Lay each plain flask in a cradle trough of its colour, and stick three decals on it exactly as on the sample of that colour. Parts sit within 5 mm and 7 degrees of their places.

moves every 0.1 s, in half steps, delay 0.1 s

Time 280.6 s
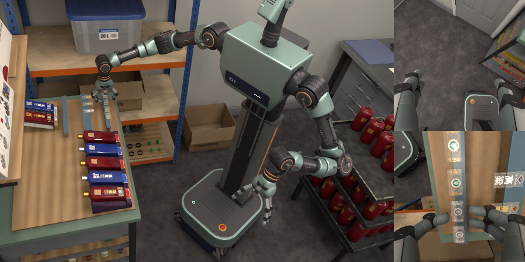C545 R421816604498600499404498472031t500475629i512523630m488524630e494733629 L589777429470590468427500568126t500575645i512426647m488426647e676752473

hold
hold
hold
R503498499
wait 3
R502502501
R502508501
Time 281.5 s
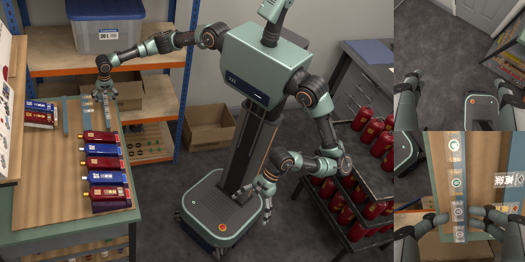C545 R421816604498600499404498472031t500475629i512523630m488524630e494733629 L589777429470590468427500568126t500575645i512426647m488426647e676752473

R502512501
R502510501
R502508501
R502506501
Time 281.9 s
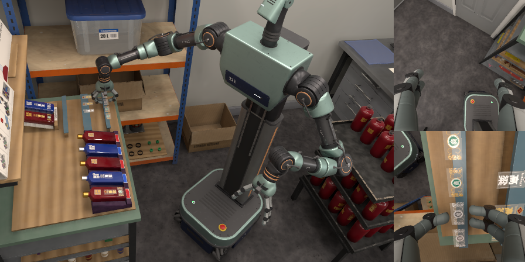C545 R421818604498600499404498472031t500475629i512523630m488524630e494735628 L589777429470590468427500568126t500575645i512426647m488426647e676752473

hold
hold
hold
Rt500508500i500495500m500492500
Rt500510500m500490500
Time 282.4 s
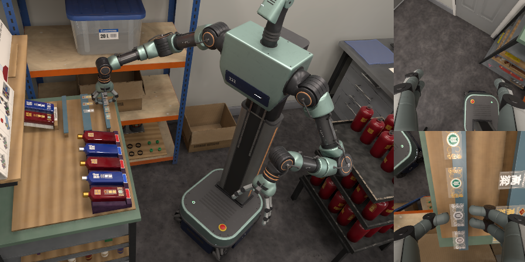C545 R421819604498600499404498472031t500475629i512523630m488523630e494736627 L589777429470590468427500568126t500575645i512426647m488426647e676752473

R500498500t500504500m500495500
R498498499500498500500t500497500i500495501m500500499
Ri500495500m500500499
R496500499501500498500t500499499i500501500m500499499
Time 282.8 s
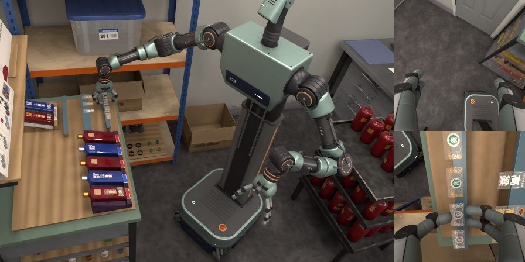C545 R420819604498600499404498471023t500478630i512517631m488519631e494736626 L589777429470590468427500568126t500575645i512426647m488426647e676752473

Rt500502499i500501500m500497500
R498498499
Rt500503499i500499500
Rt500503500m500498500
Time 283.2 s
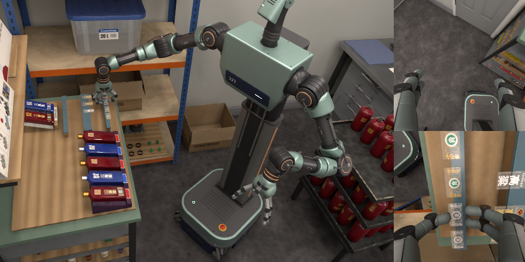C545 R420819604499600500404499471022t500478629i512517630m488517630e493736625 L589777429470590468427500568126t500575645i512426647m488426647e676753473

Rt500503499
hold
Rt500504499i500499500
hold
R500500500500500500500t500504500i500501501m500501500
R502500501t500505500
R504500501501500498500t500505500
R504500501502500494500t500505500i500501500
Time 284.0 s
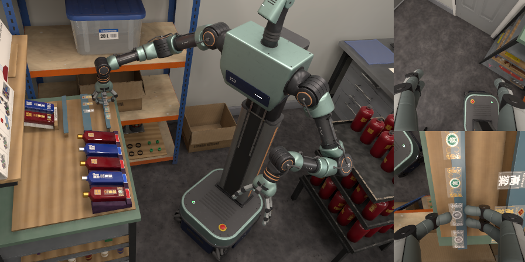C545 R420819604500600500404500471021t500479630i512516631m488518631e493736625 L589777429470590468427500568126t500575645i512426647m488426647e676753473

R502500501503500491500i500501500
R502498501504500489500t500504499i500501500m500499499
R502498501504500489500t500504498i500501500
R502496501503500491500m500498499
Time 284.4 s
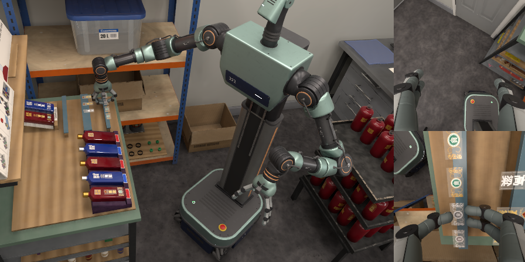C545 R421819604506600502405507471020t500481631i512517630m488519631e492737621 L589777429470590468427500568126t500575645i512426647m488426647e676753473

R502494501503500492500t500504497
Rm500497499
R502492501501500498500t500504496i500502501
Ri500501501m500497499
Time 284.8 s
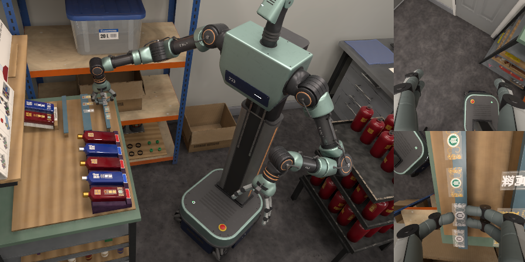C545 R421818604511599504405511471017t500484629i512518630m488519631e490738616 L589777429471590468427500568126t500575645i512426647m488426647e676752473

Rt500500499m500498500
Rt500499500i500499500m500499500
Rt500499500
R500498500t500499501
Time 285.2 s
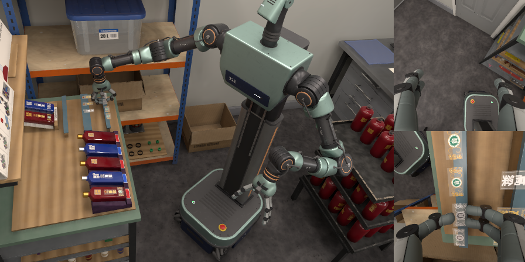C545 R421818604511599504405512471016t500484628i512518631m488516630e489738616 L589777429470590468427500568126t500575645i512426647m488426647e676752473

R498498499501500498500
R496500499501500496500
hold
R499498497
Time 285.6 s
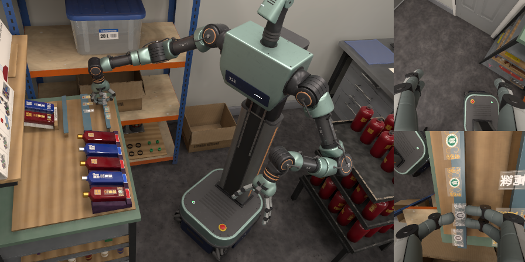C545 R420818604513599504405514471016t500483629i512518631m488516630e488738613 L589777429470590468427500568126t500575645i512426647m488426647e676752473

R500498500499500504500
R502498501
hold
hold
